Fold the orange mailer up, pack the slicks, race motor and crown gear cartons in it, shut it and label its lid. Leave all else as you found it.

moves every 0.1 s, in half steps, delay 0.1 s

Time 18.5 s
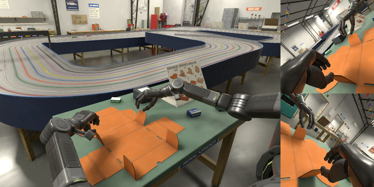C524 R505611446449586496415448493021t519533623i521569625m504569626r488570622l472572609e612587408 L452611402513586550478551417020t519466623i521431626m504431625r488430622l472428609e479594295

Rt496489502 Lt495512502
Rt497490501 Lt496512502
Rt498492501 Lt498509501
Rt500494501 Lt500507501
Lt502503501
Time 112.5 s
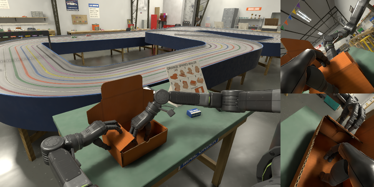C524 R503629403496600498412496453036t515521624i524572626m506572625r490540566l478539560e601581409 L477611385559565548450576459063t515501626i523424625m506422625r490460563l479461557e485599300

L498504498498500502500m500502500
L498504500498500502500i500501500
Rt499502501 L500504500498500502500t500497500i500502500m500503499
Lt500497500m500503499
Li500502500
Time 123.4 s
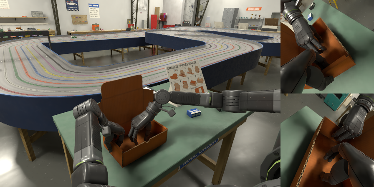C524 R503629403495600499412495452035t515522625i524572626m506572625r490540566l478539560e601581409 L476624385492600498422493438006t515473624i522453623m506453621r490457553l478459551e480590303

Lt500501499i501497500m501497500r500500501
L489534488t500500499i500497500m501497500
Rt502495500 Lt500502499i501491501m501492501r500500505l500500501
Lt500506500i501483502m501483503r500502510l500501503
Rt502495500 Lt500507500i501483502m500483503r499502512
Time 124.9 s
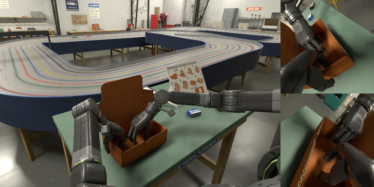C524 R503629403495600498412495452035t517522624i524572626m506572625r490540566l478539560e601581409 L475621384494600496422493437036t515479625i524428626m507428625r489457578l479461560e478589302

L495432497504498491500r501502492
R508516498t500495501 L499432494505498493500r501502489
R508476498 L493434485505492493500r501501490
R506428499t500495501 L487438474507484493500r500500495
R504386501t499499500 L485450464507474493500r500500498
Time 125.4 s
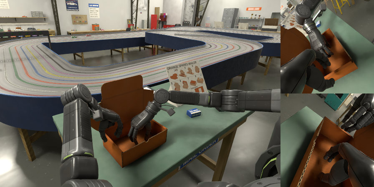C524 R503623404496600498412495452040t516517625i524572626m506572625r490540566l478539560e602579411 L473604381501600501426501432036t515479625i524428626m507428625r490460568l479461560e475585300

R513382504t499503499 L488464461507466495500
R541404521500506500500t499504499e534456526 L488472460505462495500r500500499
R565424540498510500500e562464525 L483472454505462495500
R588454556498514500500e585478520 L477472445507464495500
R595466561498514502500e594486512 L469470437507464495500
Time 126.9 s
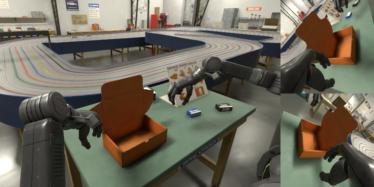C524 R548591425486599499401486494036t515521624i524572626m506572625r490540566l478539560e652563413 L463591359504599513472514405036t515479625i524428626m507428625r490460566l478461560e471592272

hold
R502498498
hold
R504496497 L501498496
R504496497 L501498494
hold
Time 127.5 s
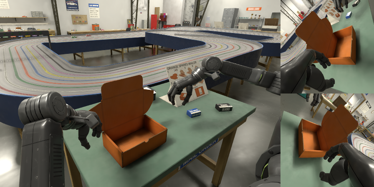C524 R548591425486599499401486494036t515521624i524572626m506572625r490540566l478539560e652562413 L463591358504599513472514405036t515479625i524428626m507428625r490460566l478461560e471592272

R502498498 L502498498
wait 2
R530506529502492498500t500495500i500506500m500506500
R560512558501486496500t500489500i500512500m500511500
R578514575501482494500t500484500i500516500m500516500
R578514575501482494500t500482500i500517500m500517500
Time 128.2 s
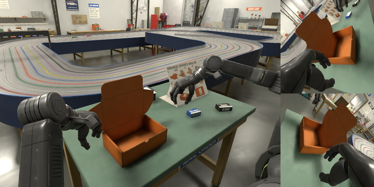C524 R557593435489599499402489486056t515512625i524583626m506583625r490540566l478539560e656562412 L463591358504599513472514405036t515479625i524428626m507428625r490460566l478461560e471592272

R578516575502480491500t500482500i500517500m500518500
R575514573502480491500t500485499i500512500m500515500
R573514573502480491500i500507500e491492506
R573516573502482491500i500504499
R561528572502480491500t500498500
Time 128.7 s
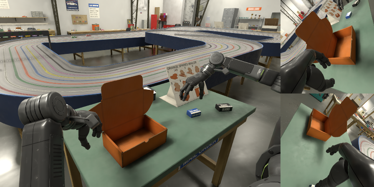C524 R574597452495600499404495471096t515492624i524601626m506603625r490540566l478539560e655560413 L463591358504599513472514405036t515479625i524428626m507428625r490460566l478461560e471593272

R548546570502480491500
R524572550503486493500i500503499
R505586527503492495500
R498562509
R498522500
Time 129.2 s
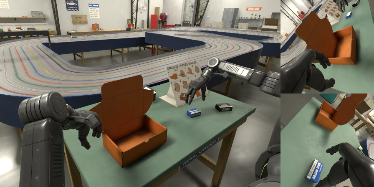C524 R582613466500600499409499460096t515490624i524600626m506603625r490540566l478539560e645566415 L463591358504599513472514405036t515479625i524428626m507428625r490460566l478461560e471593272

hold
hold
hold
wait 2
R498496498
hold
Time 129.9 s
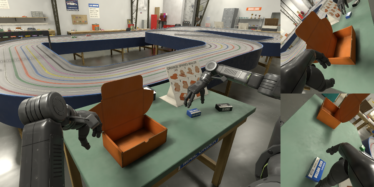C524 R582614466500600500409500460096t515490624i524601626m506603625r490540566l478539560e645566415 L463591358504599513472514405036t515479625i524428626m507428625r490460566l478461560e471593272

hold
hold
R502516498t500507501i500498500m500494500
R502536498t500513501i500493500m500489500
R504548497t500512500i500493499m500488500
R502548498t500510499m500488500
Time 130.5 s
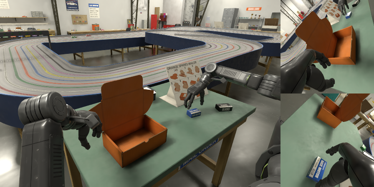C524 R582620466500600500409500460077t515502625i523593627m506593625r490540566l478539560e644568415 L463591358504599513472514405036t515479625i524428626m507428625r490460566l478461560e471593272

R502548498t500509500i500494499m500494500
R500544498t500506500i500491500m500495500
R500526498t500501500i500496500m500499500
Rt500501500i500501500m500499500
R502500498t500509500i500499500m500497500r500500499l501500499
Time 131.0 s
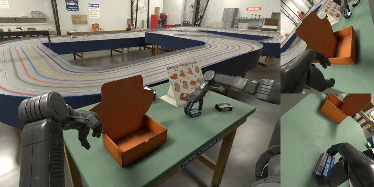C524 R582629466500600500409500460068t515505624i524588626m506588625r490540566l478539560e642571414 L463591358504599513472514405036t515479625i524428626m507428625r490460566l478461560e471593272

Rt500516499i500495500m500494499r500500497l501500497
Rt501520499i499492500m500492499
Rt501518499m500491499r500500497l501500497
Rt501519499i499490500m500489499r500500497l501500498
Rt501518499l500500498
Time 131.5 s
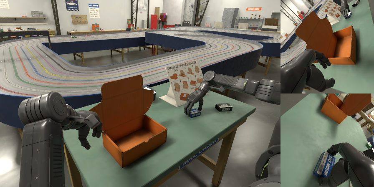C524 R583629466500600500409500460065t515508624i523588625m506588625r490540562l479539556e642571414 L463591358504599513472514405036t515479625i524428626m507428625r490460566l478461560e471593272

Rr500500497l500500498
Ri500491500m500490499l500500498
Rr500501497l500501498
R500474498
R500430498e515468505
R501390496r500501498l500501498
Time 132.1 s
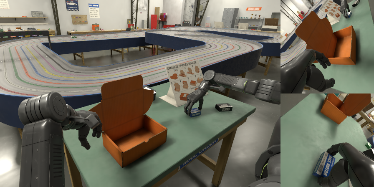C524 R582624466500600500409500459065t515508624i524587626m506587625r490541558l479540553e643569414 L463591358504599513472514405036t515479625i524428626m507428625r490460566l478461560e471593272

R503378493
R496392480500508500500
R483414465500522500500r500501499l500501500
R461446446498532500500
R434474433498538500500
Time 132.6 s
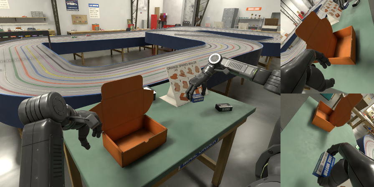C524 R579600460500600501404500472065t515508624i524587626m506587625r490542556l478542551e653561413 L463591358504599513472514405036t515479625i524428626m507428625r490460566l478461560e471592272

R415490429498538500500e517498493
R407496428500538500500e500498500
R405496429500540502500
R404498427500540502500
R407498428498540502500
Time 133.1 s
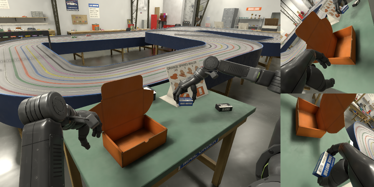C524 R554599440500600500400500509065t515508624i524587626m506587625r490542556l478542551e651562414 L463591358504599513472514405036t515479625i524428626m507428625r490460566l478461560e471592272

R405496429498540502500
R405496429500540500500
R407498428500540500500
R407498428500540500500
R407498428500540500500e392516509
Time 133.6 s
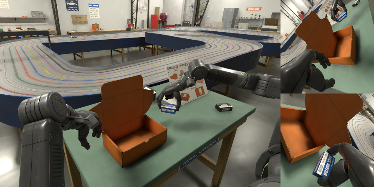C524 R533599424500600500408500539065t515508624i524587626m506587625r490542556l478542551e632567417 L463591358504599513472514405036t515479625i524428626m507428625r490460566l478461560e471592272

R405496429500540500500
R405496431500540502500
R407498430500540502500
R409500430500540500500
R418514436502534500500
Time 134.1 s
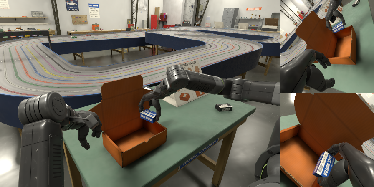C524 R509599406500600499427500569065t515508624i524587626m506587625r490542556l478542551e600571414 L463591358504599513472514405036t515479625i524428626m507428625r490460566l478461560e471592272

R435536449502528500500e411514462
R459542467500518500500e446514472
R483524485
R499504496500502502500
hold
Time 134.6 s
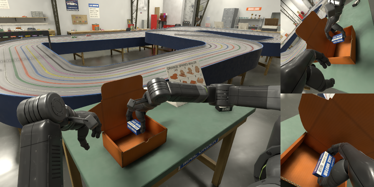C524 R499606399500600500437500578065t515508624i524587626m506587625r490542556l478542551e587573408 L463591358504599513472514405036t515479625i524428626m507428625r490460566l478461560e471592272

hold
hold
hold
R504498501
R505500503
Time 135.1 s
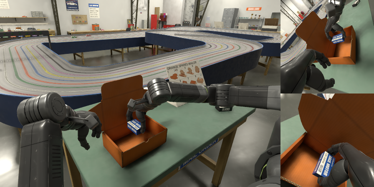C524 R499606399500600500437500578065t515508624i524587626m506587625r490542556l478542551e588573408 L463591358504599513472514405036t515479625i524428626m507428625r490460566l478461560e471592272

hold
hold
hold
R504532499
R504568499
R504592501
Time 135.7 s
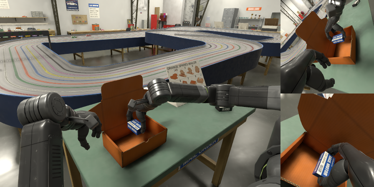C524 R499610399500600500437500578065t515508624i524587626m506587625r490542556l478542551e589577407 L463591358504599513472514405036t515479625i524428626m507428625r490460566l478461560e471592272

R502584502500500500500
R502560500
R502534498
R502516500e502502500
R502514500
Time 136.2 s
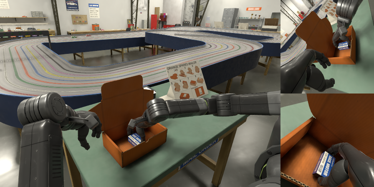C524 R499626399500600500438500578065t515508624i524587626m506587625r490542556l478542551e591583404 L463591358504599513472514405036t515479625i524428626m507428625r490460566l478461560e471592272

R502506502
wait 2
Rt501510500i499496500m500495500
Rt500499500i500499500m500499500
Ri500501500m500501500
Rt500499500i500502500m500502500
Rt500499500i500503500m500502500
Rt500498500i500503500m500503500
